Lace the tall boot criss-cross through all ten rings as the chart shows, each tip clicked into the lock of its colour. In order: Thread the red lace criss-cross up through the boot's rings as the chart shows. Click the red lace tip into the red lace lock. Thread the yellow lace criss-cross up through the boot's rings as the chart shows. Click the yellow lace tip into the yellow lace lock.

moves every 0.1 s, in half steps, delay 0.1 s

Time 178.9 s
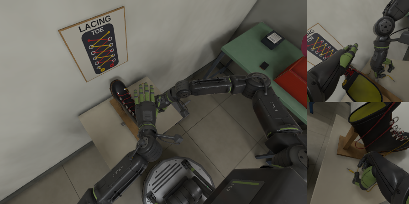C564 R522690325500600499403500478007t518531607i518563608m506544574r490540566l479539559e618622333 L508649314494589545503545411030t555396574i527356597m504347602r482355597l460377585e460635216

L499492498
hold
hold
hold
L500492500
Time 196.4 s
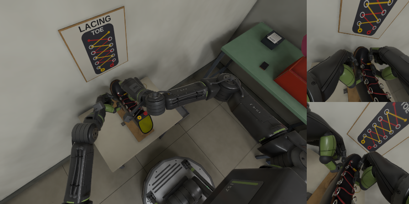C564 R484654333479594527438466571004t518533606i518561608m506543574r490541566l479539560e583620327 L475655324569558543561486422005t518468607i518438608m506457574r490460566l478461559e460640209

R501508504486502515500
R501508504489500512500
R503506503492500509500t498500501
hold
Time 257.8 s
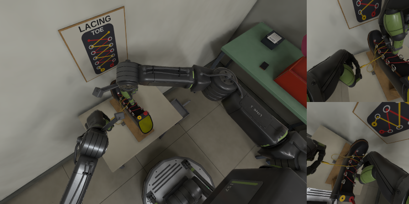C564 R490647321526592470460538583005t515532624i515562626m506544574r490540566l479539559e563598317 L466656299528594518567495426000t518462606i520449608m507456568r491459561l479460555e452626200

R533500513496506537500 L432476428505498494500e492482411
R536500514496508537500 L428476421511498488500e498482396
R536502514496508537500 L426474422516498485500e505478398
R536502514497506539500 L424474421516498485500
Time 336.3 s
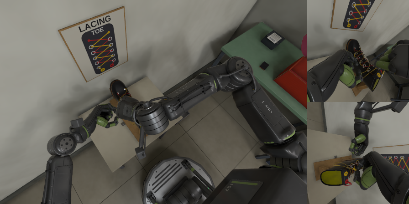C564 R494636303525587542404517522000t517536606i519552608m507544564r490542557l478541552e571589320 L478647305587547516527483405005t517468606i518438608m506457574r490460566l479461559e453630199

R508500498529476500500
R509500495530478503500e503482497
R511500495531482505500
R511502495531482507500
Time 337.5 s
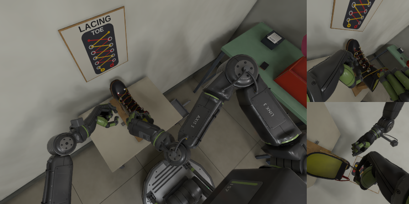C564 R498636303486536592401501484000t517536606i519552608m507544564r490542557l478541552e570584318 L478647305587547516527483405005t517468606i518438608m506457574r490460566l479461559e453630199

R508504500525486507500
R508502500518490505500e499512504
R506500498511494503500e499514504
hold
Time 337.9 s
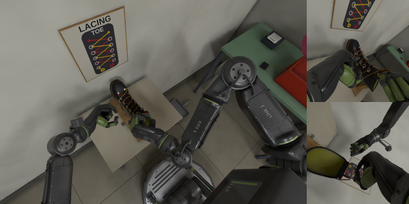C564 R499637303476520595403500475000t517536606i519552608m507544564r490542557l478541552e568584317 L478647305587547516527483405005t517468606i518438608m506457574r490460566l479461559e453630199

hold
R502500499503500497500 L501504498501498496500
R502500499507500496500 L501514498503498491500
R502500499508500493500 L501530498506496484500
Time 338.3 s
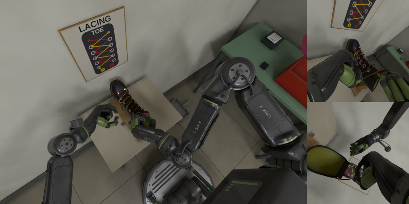C564 R499637303475517595403502475000t517536606i519552608m507544564r490542557l478541552e568585317 L478648305588545517528483405005t517468606i518438608m506457574r490460566l479461559e454631199

R502500499510500491500e496508499 L501542498506496477500
R502500499508500493500 L501548498506494473500
R502500499505500496500e499516504 L502548499508494472500
R502498499503500497500e501514504 L502540499508496477500
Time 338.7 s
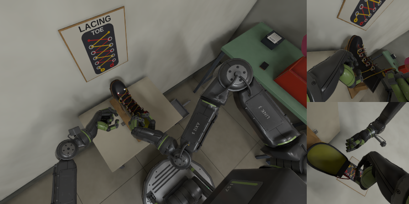C564 R498637303476512596404508475000t517536606i519552608m507544564r490542557l478541552e567586317 L478657304593528522528482406005t517468606i518438608m506457574r490460566l479461559e457639197

Re501506502 L502528499506498484500
L501512498
L504502499
L502498499500498500500
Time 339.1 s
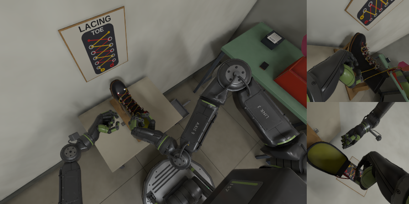C564 R498637303476512596404510475000t517536606i519552608m507544564r490542557l478541552e567587317 L478662304595518524527483405005t517468606i518438608m506457574r490460566l479461559e461646197

hold
hold
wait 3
L502496501
hold
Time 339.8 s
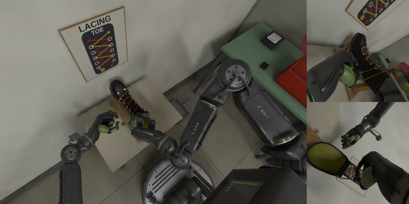C564 R498637303476512596404510475000t517536606i519552608m507544564r490542557l478541552e567587317 L478662304595518525528483406005t517468606i518438608m506457574r490460566l479461559e461647197

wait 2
R504500499t500505497i501495497
R504502501i501494497m500500499r500501499l500500499
R504506501t500506497
R502506499
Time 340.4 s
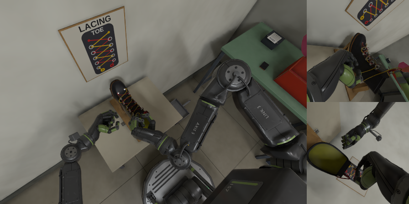C564 R499637303476512596404510475000t517536606i519552608m507545564r490542557l478541552e567588317 L478662305595518525528483406005t517468606i518438608m506457574r490460566l479461559e461647197

R502506499
R502506499
R504508499
R504508501e501520504
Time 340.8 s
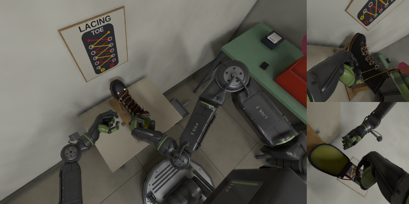C564 R499639303476512596404509475000t516536606i519552608m507544563r490543556l478541551e567589317 L478662305595518525528483406005t517468606i518438608m506457574r490460566l479461559e461647197

R502506501e504526507
R502504501e504522507
Re504514505 L502496499
hold
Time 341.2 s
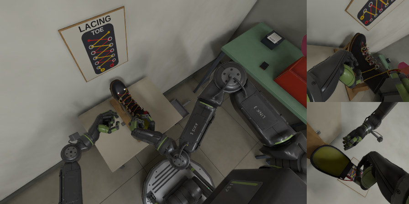C564 R499640302476512596404509475000t516537606i519552608m507544563r490543556l478541551e567592319 L478662305595518525528483406005t517468606i518438608m506457574r490460566l479461559e461647197

hold
hold
R504498501
R504496501499500502500
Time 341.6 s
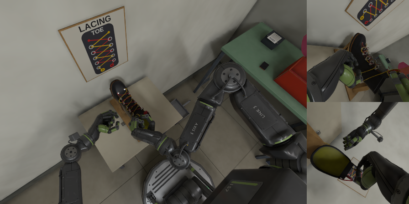C564 R499640302476512596404509475000t516537606i519552608m507544563r490543556l478541551e568593319 L478662305595518525528483406005t517468606i518438608m506457574r490460566l479461559e461647197

R502494501493500512500
R503492503487500521500
R505492503487500519500
R504494501491502513500
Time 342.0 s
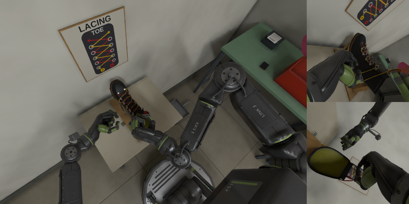C564 R499639303475515596403501475000t516537606i519552608m507544563r490543556l478541551e569595320 L478662305595518525528483406005t517468606i518438608m506457574r490460566l479461559e461647197

R502496499496500507500
R502498499499500502500
hold
Rt502505498i502494495r500500499
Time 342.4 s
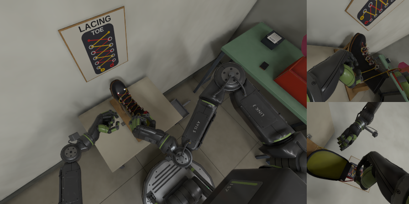C564 R499639303475518595403494475000t516537606i519552608m507544563r490543556l478541551e570596321 L478662305595518525528483406005t517468606i518438608m506457574r490460566l479461559e461647197

hold
R500498500494500495500
R500498500489500493500
R502498499489500493500e507488504
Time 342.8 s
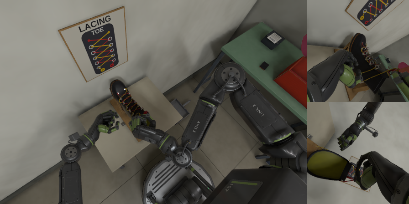C564 R499639303475520595403495475000t517536606i522552608m507544563r490543556l478541551e571596322 L478662305595518525528483406005t517468606i518438608m506457574r490460566l479461559e461647197

R502500499492498494500
R502500499494498495500
R502502499
R502502499
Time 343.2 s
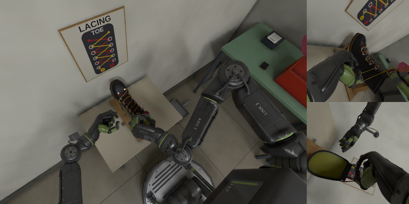C564 R499640303475527593403498475000t517536606i522551607m507544563r490543556l478541551e572594322 L478662305595518525528483406005t517468606i518438608m506457574r490460566l479461559e461646197

hold
hold
hold
hold
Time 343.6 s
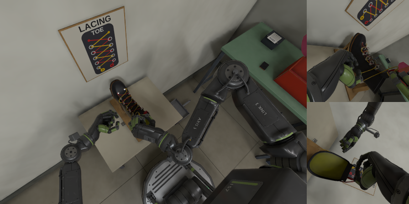C564 R498640303475527593403498475000t517536606i522551607m507544563r490543556l478541551e572595322 L478662305595518525528483406005t517468606i518438608m506457574r490460566l479461559e461646197

hold
hold
Rt502506497
hold
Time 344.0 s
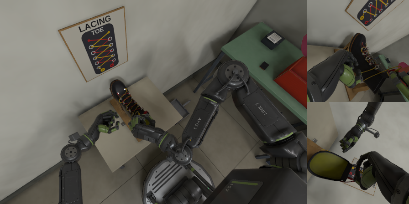C564 R499640303475527593403498475000t517536606i522551607m507544563r490543556l478541551e572595322 L478662305595518525528483406005t517468606i518438608m506457574r490460566l479461559e461646197

Rt502504498i498496498
Rr500500501
R502498499505502503500t501503499i499498499m500500502r500499502l501500502
R502502499512502505500i500498499m500500503r500499503l501499503
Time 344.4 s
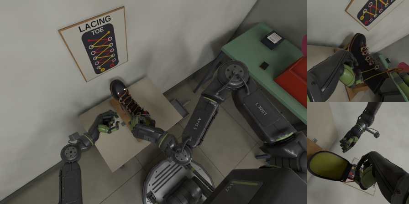C564 R499640303475527593403498475000t518536607i519552608m507544563r490543556l478541551e572595322 L478662305595518525528483406005t517468606i518438608m506457574r490460566l479461559e461646197

R502506499517500509500m500500504r500499503
R504506499522500512500e486534494
R503506497519500509500e491544497
R504502499510500505500
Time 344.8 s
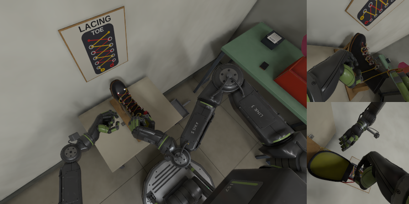C564 R498641303475514596403495475000t519536607i519552608m507544567r490542559l479540554e569599321 L478662305595518525528483406005t517468606i518438608m506457574r490460566l479461559e461647197

R502498501e502516501
Re502510501
hold
R502498499502500499500 L502498499500502500500
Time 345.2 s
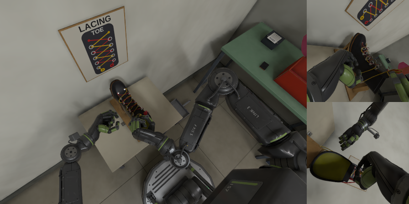C564 R499641303475509596403494475000t519536607i519552608m507544567r490542560l479540554e569603321 L478662305595518525528483406005t517468606i518438608m506457574r490460566l479461559e461646197

hold
hold
R504498499e506510505
R506498498e506516505
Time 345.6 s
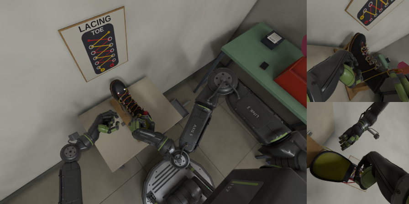C564 R498641303475509596403494475000t519536607i519552608m507544567r490542560l479540554e569603321 L478662305595517524527483405005t517468606i518438608m506457574r490460566l479461559e461646198

R506500498e508518506
R505498496e505518503
R505502496e504524501
R506502498e507522504
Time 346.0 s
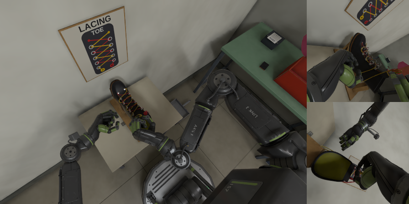C564 R499641302475509596403494475000t519536607i519552608m507544567r490542560l479540554e570607322 L478661305595518524527483405005t517468606i518438608m506457574r490460566l479461559e461647197

R504502501t499503498m500499501r500500501l500500501e507522504 Le498496499
R502502499e507522502
Re507520502
R502500499
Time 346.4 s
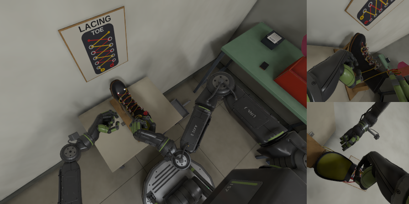C564 R499642302475509596403494475000t518536606i519552608m507544568r490542560l478540555e572611323 L478661305595517524527483405005t517468606i518438608m506457574r490460566l479461559e460646197

hold
hold
hold
R502498501495500497500
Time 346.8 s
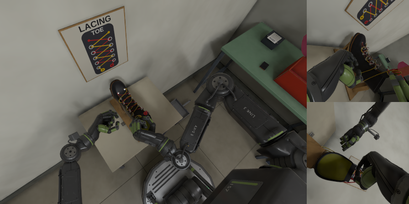C564 R499642302475509596403494475000t518537606i519552608m507543568r490542561l478540555e572613323 L478662305595518524527483405005t517468606i518438608m506457574r490460566l479461559e461646197

R502498501489500493500
R501496502483500486500
R501496502480500483500
R500496500478500484500
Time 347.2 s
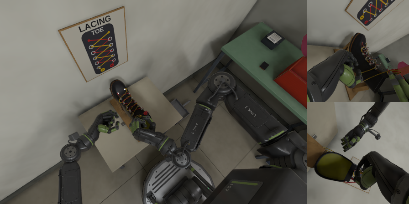C564 R499643302476517595403498476000t518537606i519552608m507543568r490542561l478540555e574612324 L478662305595518524527483405005t517468606i518438608m506457574r490460566l479461559e461646197

R501498502479500485500
R501500502486500488500t500502500i501496498
R501502502491500492500
R500504500
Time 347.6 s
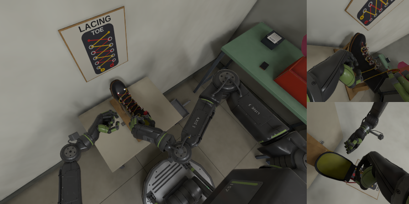C564 R499643303478532592403505475000t517537606i519552608m507543568r490542561l478540555e576611325 L478662305595518524527483405005t517468606i518438608m506457574r490460566l479461559e461646197

R502504499
hold
hold
hold
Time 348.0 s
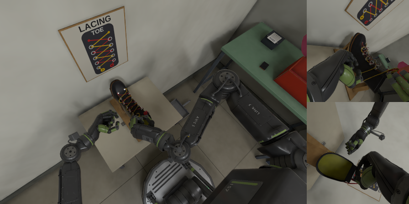C564 R499644303479534591403506475000t517537606i520551608m507543568r490542561l478540555e576611325 L478662305595518524527483405005t517468606i518438608m506457574r490460566l479461559e461646197

Rt500502499i500497498 Lt500501501i499499502
Lt501507509i498490511
Lt501521517i497474517
Lt501535516i497465513
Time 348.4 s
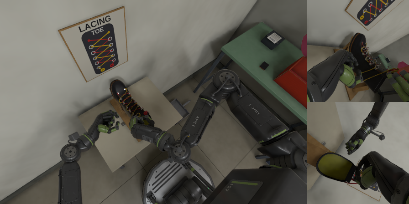C564 R499644303479534591403506475000t517537606i519551608m507543568r490542561l478540555e576611325 L478662305595518524527483405008t518469609i517436612m506457574r490460566l479461559e461646197

Lt499533509i500470505
Lt498524500
Lt497512498i501492498
hold
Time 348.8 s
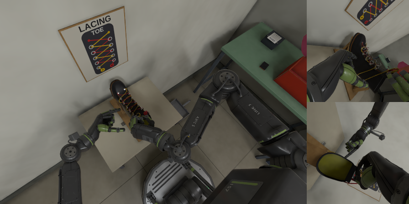C564 R499644303479534591403506475000t517537606i519551608m507543568r490542561l478540555e576611325 L478662305595518524527483405065t517507625i515398625m506456574r490460566l479461559e461646197

hold
L502490499499498504500t499490501i499509501
Rt501503499i501496498r500500499 L500482500496496507500t500489501i500518502
Ri501496497m500501499l501500499 L498468501492492515500t500485501i500517502
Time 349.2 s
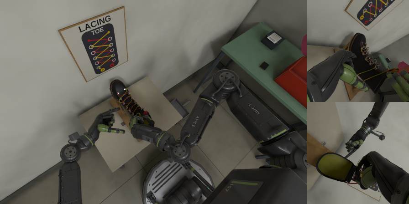C564 R499644303479534591403506475000t517537606i519551608m507543568r490542561l478540555e576611325 L478661304595519525528483406069t515510624i515397624m506456574r490460566l479461559e460645197

Rm500501498r500500498 L496458501490490522500t500488500i500513500
Rt500504498i501495497l500501498 L496446501487488527500t500487500i500511500
L496440501484486530500t500487500i500511500
L494436502485484532500t500488500i500512500
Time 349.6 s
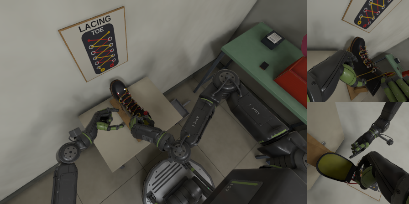C564 R499644303479534592403506475000t518538607i519551608m507544566r490542559l479540554e576611325 L477654305589534529537481409041t515493624i515417625m506456574r490460566l479461559e455636194

L494438502485484532500t500490500i500512500
L496440501482486530500t500491500i500513500
L499442502482486530500t500491500i501511500
L504448505480486531500t500490500i500506500e492434523
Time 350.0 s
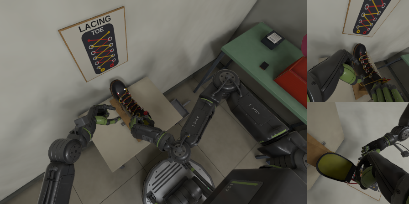C564 R499644303479534592403506475000t517538607i520551608m507544566r490542559l478541553e576611325 L474642305575557533552481417021t515480624i515431626m506456574r490460566l479461559e450620193

L512456507480488529500t500498500i500503500
L519464509477490528500t500496499i501507498m500500498r500500499l500500499
L526472511475490526500t500496500i500501500m499500500r500500501l500500501
L531478514473492527500t500496499i500503499m500500499r499500500l500499500
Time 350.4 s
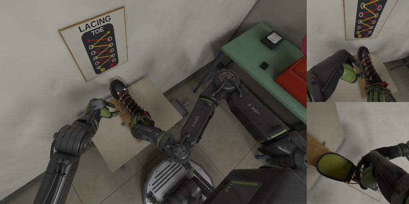C564 R499644303479534592403506475000t517538607i520551608m507544566r490542559l478541553e576611325 L475633306558576529563481425010t515473624i516439625m506456574r490460566l479461559e449607200

L535480512473492527500t500495499i500504499m500500498r500500498l500499498
L535480512473492527500t500499500i499500500m500500501r500500499l501500500
L535482512472494525500t500496499i500503499m500500499r500500499l500500499
L535482512472494525500t500501500i500497500m500500502r500500501l500501501
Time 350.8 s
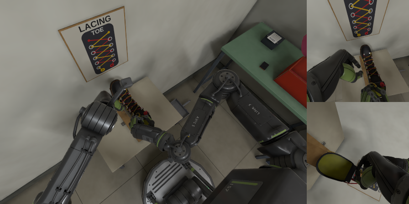C564 R499644303479534591403506475000t517538607i520551608m507544566r490542559l478541553e576611325 L481629309539591516572480434003t515468624i516443624m506456572r490460565l479460558e453597214

L535482512472492525500t500500501i500496501r500500501l500500501
L534486510472492525500i499495501e550452569
L535490506474492525500e552458562
L535496498475492522500e550468554
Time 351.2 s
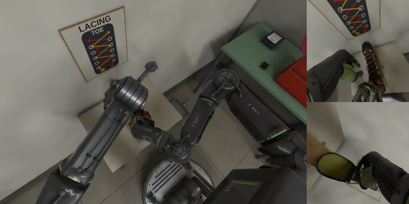C564 R499644303479534591403506475000t517538607i520551608m507544566r490542559l478541553e576611325 L487627311522598498579481442005t515468624i516440625m506456574r490460566l479461559e463587229

R502500499 L535504492474492518500
L534508488475490516500
L535514485477490515500e544478537
L531512484481492514500e542472527
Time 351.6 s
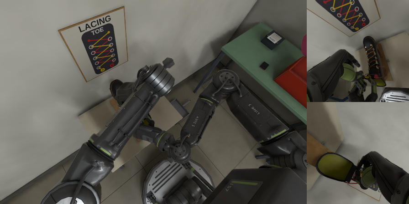C564 R499644303479534591403506475000t517538606i520551608m507544566r490542559l478541553e576611325 L494627309508598480586483451005t515468625i515439625m506456574r490460566l479461559e473582240

L525508486484494511500e535474521
L517506488487496506500e527480515
L508504493493496504500e519486509
L505502496e509492503
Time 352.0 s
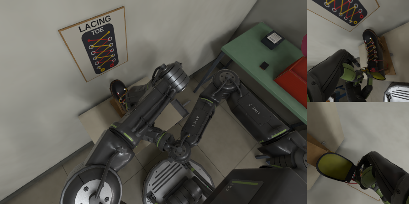C564 R499644303479534591403506475000t517538606i520551608m507544566r490542559l478541553e576611325 L499630306502595469589484458005t515468625i515439625m506456574r490460566l479461559e481576245

hold
hold
hold
hold
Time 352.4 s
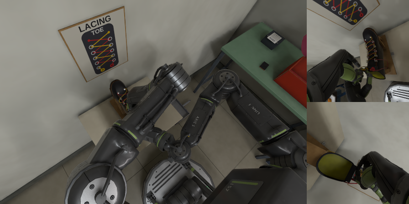C564 R499644303479534591403506475000t517538606i520551608m507544566r490542559l478541553e576611325 L500630305501595468590485459005t515468625i515439625m506456574r490460566l479461559e482575245

hold
L499498498
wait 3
L499502496
L496506495
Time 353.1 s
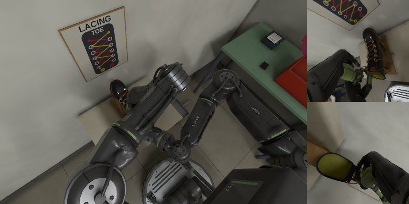C564 R499644303479534591403506475000t517538606i520551608m507544566r490542559l478541553e576611325 L499630305501595468590485459005t515468625i515439625m506456574r490460566l479461559e482575245

L496510493
L495514491
L497516490
Rt502504498m500500499 L500514494
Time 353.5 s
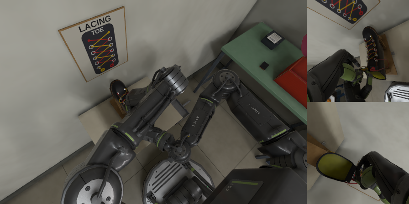C564 R499644303479534591403506475000t517538606i520551608m507544566r490542559l478541553e576611325 L498633304501595468590485459005t515468625i515439625m506456574r490460566l479461559e480576244

L503510497
L506506498
L506504498
hold
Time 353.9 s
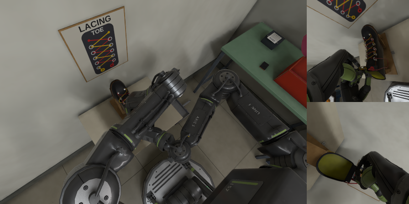C564 R499644303479534591403506475000t518538607i520551608m507544565r490542559l478541553e576611325 L499635303501595468590485459005t515468625i515439625m506456574r490460566l479461559e479577245

hold
hold
Lt500494500i501504501
hold
Lt500494500i501505500
